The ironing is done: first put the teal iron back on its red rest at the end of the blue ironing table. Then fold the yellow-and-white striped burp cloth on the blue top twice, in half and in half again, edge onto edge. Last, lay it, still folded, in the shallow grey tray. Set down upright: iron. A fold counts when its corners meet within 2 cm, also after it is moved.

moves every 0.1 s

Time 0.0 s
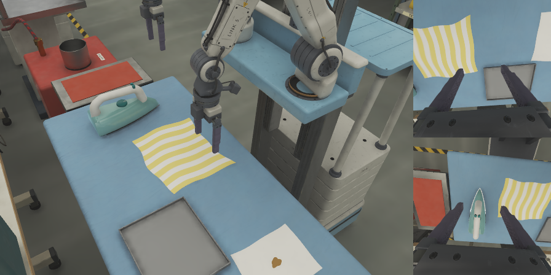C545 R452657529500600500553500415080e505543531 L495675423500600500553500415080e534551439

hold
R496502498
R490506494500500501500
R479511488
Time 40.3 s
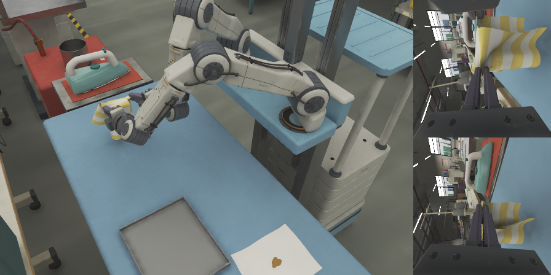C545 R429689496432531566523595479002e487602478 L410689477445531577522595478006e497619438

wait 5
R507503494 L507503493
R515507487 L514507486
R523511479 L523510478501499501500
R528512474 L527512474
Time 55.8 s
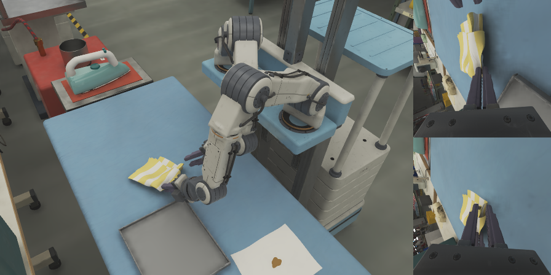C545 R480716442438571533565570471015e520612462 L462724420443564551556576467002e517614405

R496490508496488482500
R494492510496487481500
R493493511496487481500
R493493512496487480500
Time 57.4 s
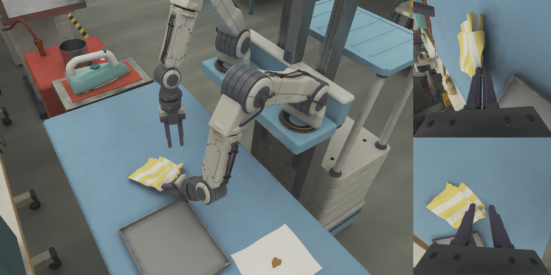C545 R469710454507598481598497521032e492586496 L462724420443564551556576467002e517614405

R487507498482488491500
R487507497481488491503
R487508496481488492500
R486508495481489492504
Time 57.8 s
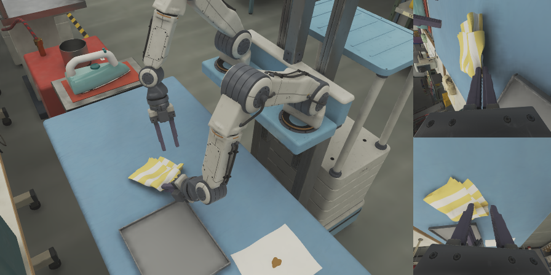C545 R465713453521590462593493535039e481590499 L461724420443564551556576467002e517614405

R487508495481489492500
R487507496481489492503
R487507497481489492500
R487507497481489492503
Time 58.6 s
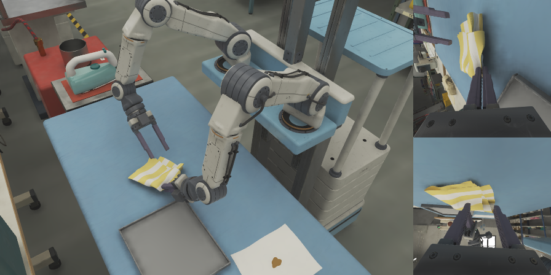C545 R456718451551560439579496562049e456612503 L461724420443564551556576467002e517614405

R491505500487491493500
R493504500490494495500
R496502500494496497500
hold
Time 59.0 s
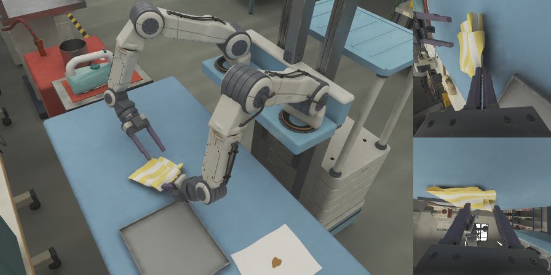C545 R453719451559550436574499567049e449623504 L461724420443564551556576467002e517614405

hold
hold
R502500500502499502497
R503501500505498505500
R506501501508496509500
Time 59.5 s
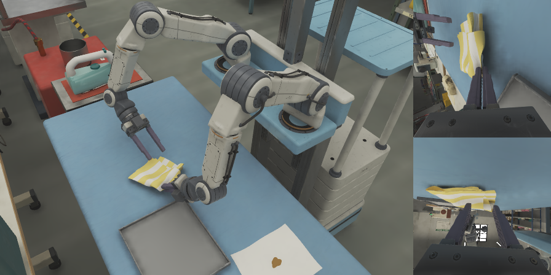C545 R454719451558552438573500568046e450622504 L461724420443564551556576467002e517614405

R507502502511494513487
R508502503513493515500
R508502503514492516493
R508502503515492515500
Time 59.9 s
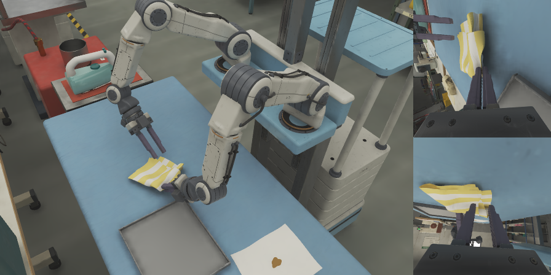C545 R456720452553569451568501574026e457613500 L461724420443564551556576467002e517614405

R508502503515492516493
R508502503515492516500
R507501503514492516493
R507500503514492516500
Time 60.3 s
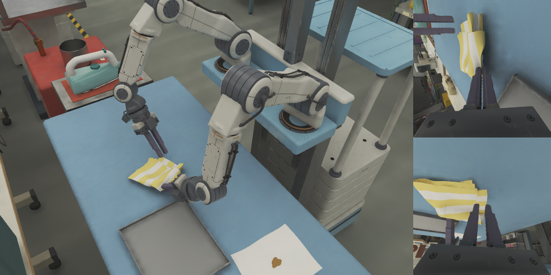C545 R459721453542585469560499580012e466605495 L462724420443564551556576467002e517614405

R507500503514493516496
R507500503515493516500
R506501503515493515494
R505505502513493514500
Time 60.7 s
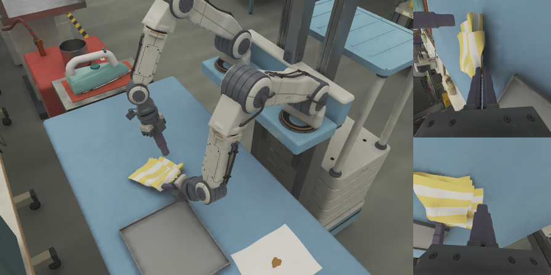C545 R461721454527596488554496584000e475600490 L461724420443564551556576467002e517614405

R504510502511494512500
R503515501507496508500
R502518501
R501514500
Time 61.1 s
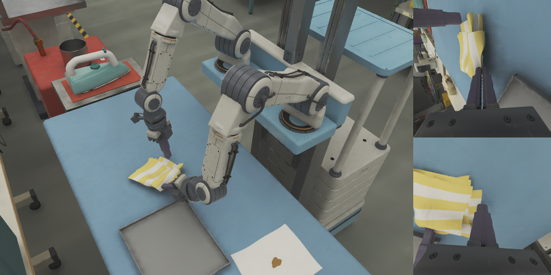C545 R462725454516599499549493587000e479601485 L462724420443564551556576467002e517614405

hold
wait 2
R500500501
R499501501500500501500
hold
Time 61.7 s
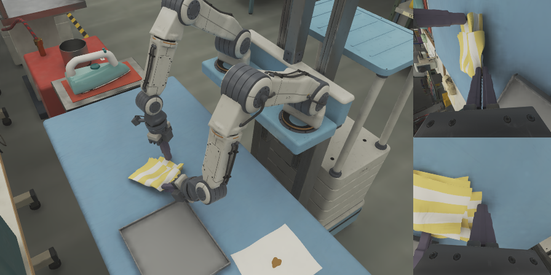C545 R462727454516599499549493587000e478602484 L462724420443564551556576467002e517614405

R499501501
hold
R498501500
R495501499
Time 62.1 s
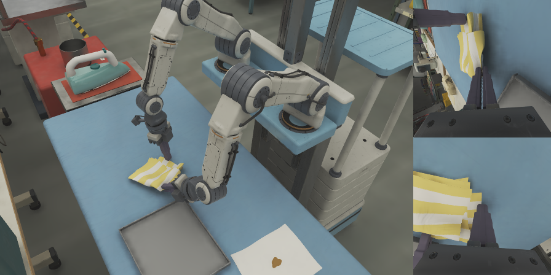C545 R462727454515599499549493587000e478602484 L462724420443564551556576467002e517614405

R493501498
R491502498
R492502499
R491502499
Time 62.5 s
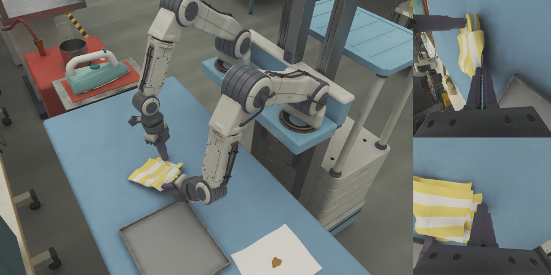C545 R459727454515599499549493587000e477603485 L462724420443564551556576467002e517614405

R491502499
R491502498
hold
hold
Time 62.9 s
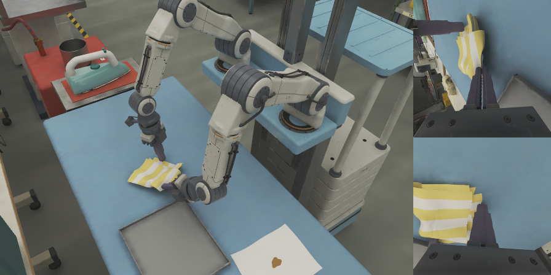C545 R457727453516599499549493587000e476604485 L462724420443564551556576467002e517614405

hold
R499502500
hold
R499501500
R499493500
R496484499500500501500
R483480494501500506500
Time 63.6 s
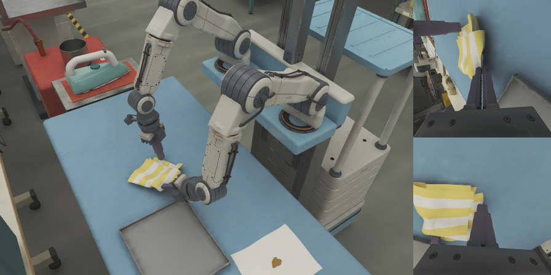C545 R456724453515599499549493587000e476603485 L461724420443564551556576467002e517615405

R469483489501500512500
R461495486502500514500
R462505486502500514500
R474515491
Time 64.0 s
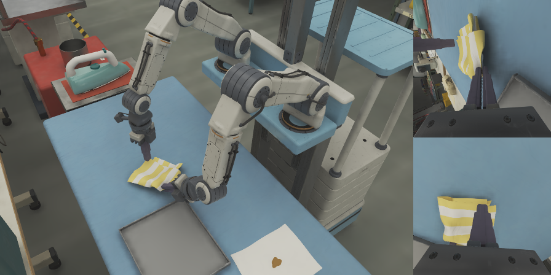C545 R443723449500600502550499587000e477603485 L461724420443564551556576467002e517614405

R487518495501500505500
R497514499
hold
hold
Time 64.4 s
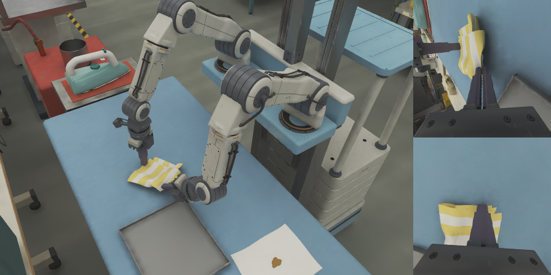C545 R442727448497600502550500587000e475607482 L462724420443564551556576467002e517614405

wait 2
R499500500499499500500
hold
R500501500
hold
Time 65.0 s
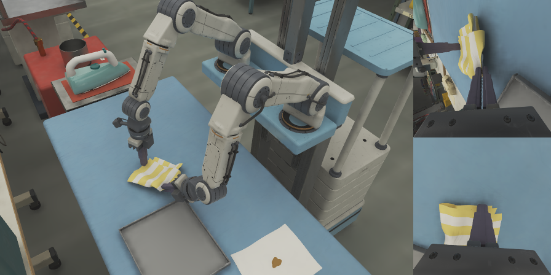C545 R441727448497600501549500587000e475607482 L461724420443564551556576467002e517614405

R503502502
R505502504
R507502507
R508501508
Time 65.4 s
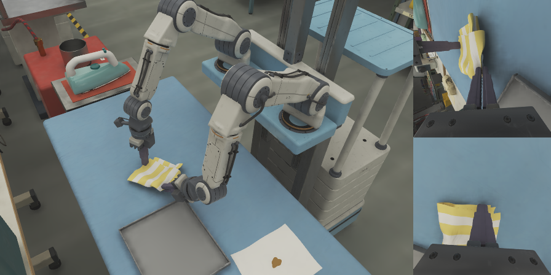C545 R443727449497600501549501587000e475606483 L462724420443564551556576467002e517614405

hold
hold
hold
hold
R501493501
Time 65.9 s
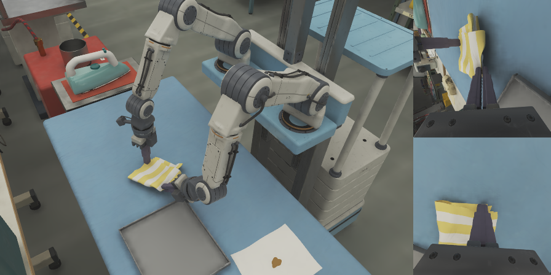C545 R444727450497600501549501587000e476605483 L462724420443564551556576467002e517614405

R500485501
R494482500499500498500
R489485499498500497500
R489492499
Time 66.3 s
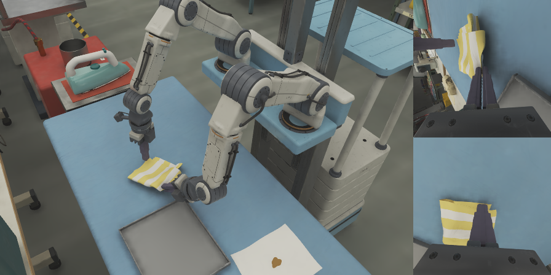C545 R442722451498600500549500587000e476603485 L461724420443564551556576467002e517614405

hold
hold
hold
R504499506502500499500
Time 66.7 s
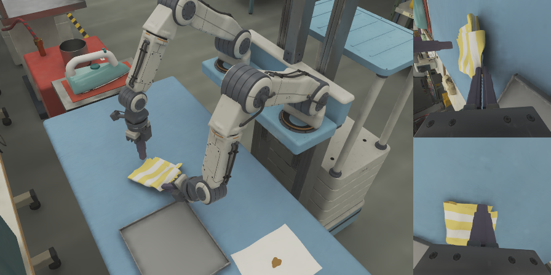C545 R441722450499600500549501587000e475603486 L462724420443564551556576467002e517614405

R508499513504501498500
R512504518506501498500
R512511518506501498500
R508516512
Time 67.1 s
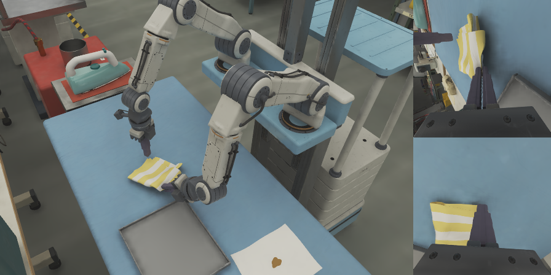C545 R445724456502600506550494586000e476603486 L461724420443564551556576467002e517614405

R504517506
R501511502
hold
R500501500
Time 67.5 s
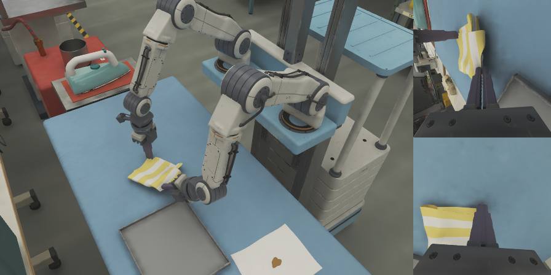C545 R445727457502600507550493586000e474605485 L461724420443564551556576467002e517614405

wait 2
R500500500
R500501501501499500500
R500502501
R501502500
R503502500
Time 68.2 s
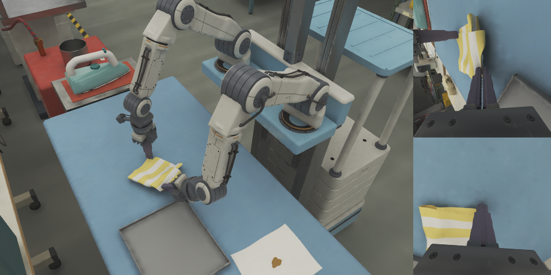C545 R445728457502600507549493587000e474606484 L462724420443564551556576467002e517614405

R505502502
R507502504
R508501506
R507501505
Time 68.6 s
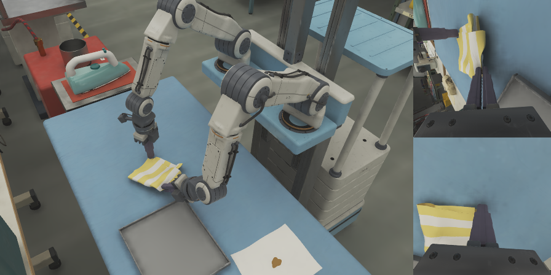C545 R447728458502600507549493587000e475605485 L462724420443564551556576467002e517614405

R505501504
hold
hold
hold
R501494501
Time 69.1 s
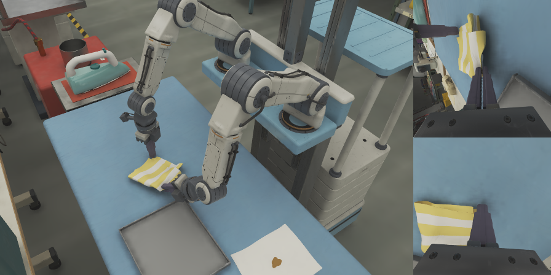C545 R448728458502600507549493587000e476604485 L462724420443564551556576467002e517614405

R500487499500500500500
R494481491498500501500
R488482483495500502500
R485494480494500502500
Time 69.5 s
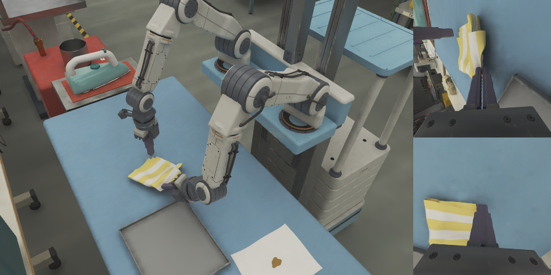C545 R446723456501600505549495587000e477602486 L462724420443564551556576467002e517614405

R486506482495500501500
R492515488
R496517494
R499511499
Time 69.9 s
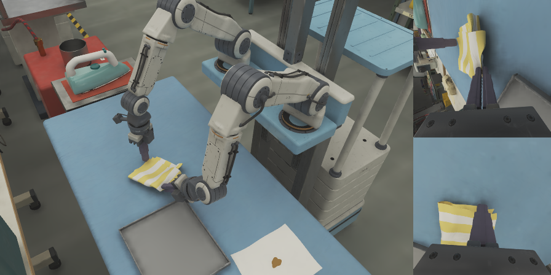C545 R443726451500600501549499587000e475605485 L462724420443564551556576467002e517614405

R500506500
hold
hold
hold
R500500501499500500500
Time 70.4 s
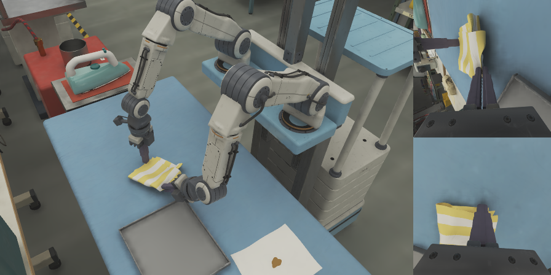C545 R443727451500600501549499587000e474606484 L461724420443564551556576467002e517614405

R500501501
R500502501
R501502500499500501500
R503502501
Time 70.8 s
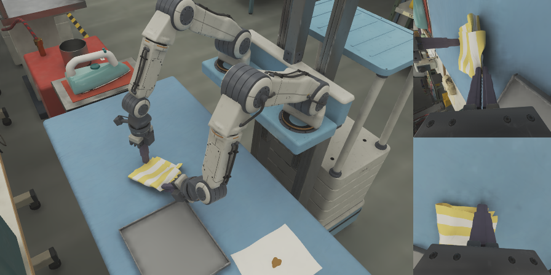C545 R443728451500600499550501587000e474606484 L462724420443564551556576467002e517614405

R505502503
R507502504
R508501505
R508501505
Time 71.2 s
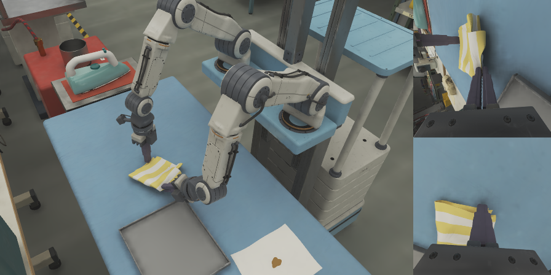C545 R444728452499600499550501587000e475605485 L462724420443564551556576467002e517614405

R507502505
R505502504
hold
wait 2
R501494501
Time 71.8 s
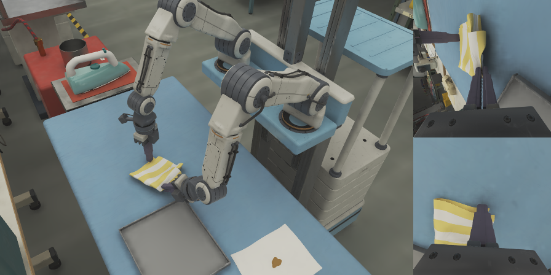C545 R446728453499600499549501587000e476604485 L462724420443564551556576467002e517614405

R503487502
R508479506
R515477511
R523480516
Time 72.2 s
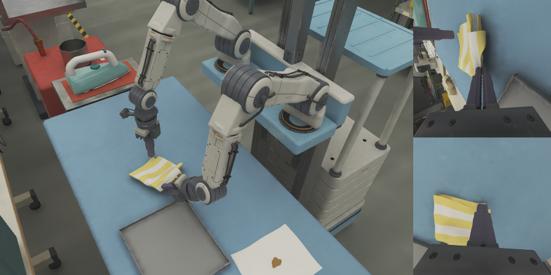C545 R448722455499600499549501587000e479599488 L461724420443564551556576467002e517614405

R528484519
R527489519
R522492515
R513496509
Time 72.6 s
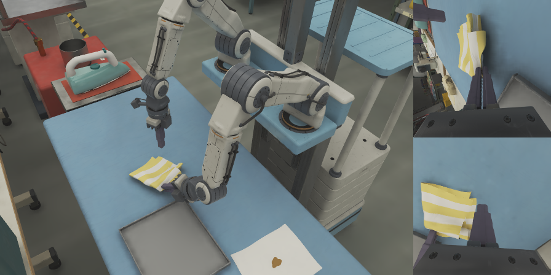C545 R457717461499600499549501587000e484592492 L461724420443564551556576467002e517614405

R506498504
hold
hold
hold
R497502493
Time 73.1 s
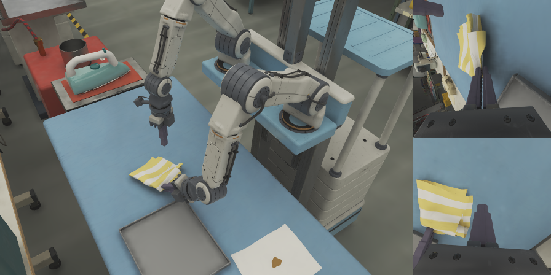C545 R459717462499600499549501587000e485591493 L462724420443564551556576467002e517614405

R495504485
R491507474501500499500
R489510469
R490515471
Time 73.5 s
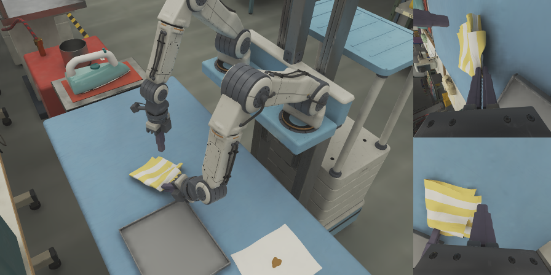C545 R456719455500600500550500587000e483596488 L462724420443564551556576467002e517614405

R493519478
R496520488500501500500
R498518495
R500512499
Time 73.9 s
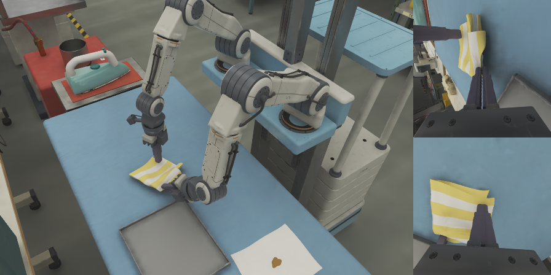C545 R454726450501600501550499587000e480602483 L461724420443564551556576467002e517614405

hold
hold
R500500500
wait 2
R499501500
R499501500499499500500
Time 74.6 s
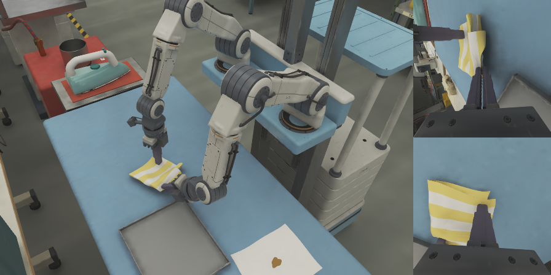C545 R454727449500600500550500587000e480603482 L462724420443564551556576467002e517614405

R499502500
hold
R497501500
R494501501
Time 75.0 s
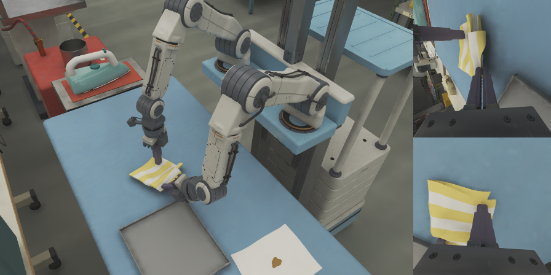C545 R454727449500600500549500587000e480603482 L462724420443564551556576467002e517614405

R491501502
R491501502
R490501502
R491501502
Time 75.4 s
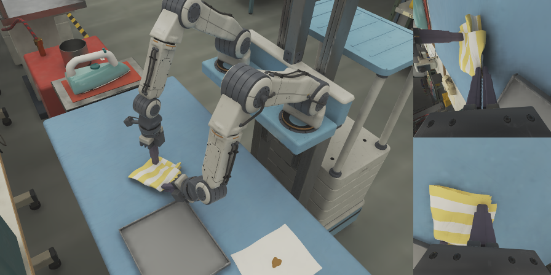C545 R451727450500600499549500587000e478604483 L462724420443564551556576467002e517614405

hold
hold
R499501501
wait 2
R499492501
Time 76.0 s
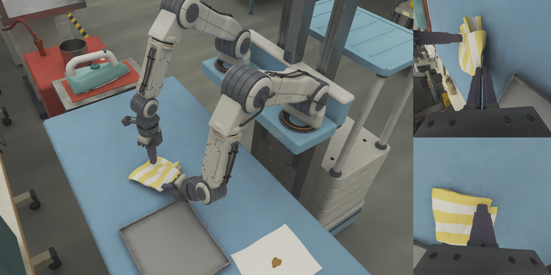C545 R449727450500600499549500587000e477604483 L462724420443564551556576467002e517614405

R500483501501501500510
R500479501500507501500
R502482500500513501510
R502490501500519501500
